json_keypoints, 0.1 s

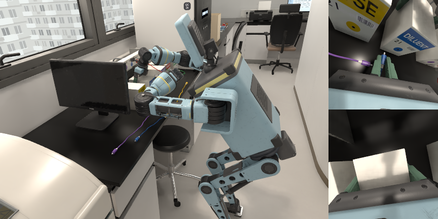R 669 -139 952, 34 2 -94, 1 -100 -2, 101. L 499 -83 914, 67 -24 -70, 2 -94 34, 13. Base. Camera -68 1191 1504, 34 -82 -45, -93 -36 -6
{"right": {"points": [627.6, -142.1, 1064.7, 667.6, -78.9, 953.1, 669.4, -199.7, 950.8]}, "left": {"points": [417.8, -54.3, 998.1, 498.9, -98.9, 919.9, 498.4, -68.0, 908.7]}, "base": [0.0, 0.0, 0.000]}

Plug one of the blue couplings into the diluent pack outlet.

{"right": {"points": [627.6, -142.8, 1064.7, 667.8, -85.4, 952.9, 669.3, -194.9, 950.9]}, "left": {"points": [417.8, -54.4, 997.8, 498.8, -93.1, 917.4, 498.5, -74.0, 910.5]}, "base": [-0.1, 0.0, 0.000]}
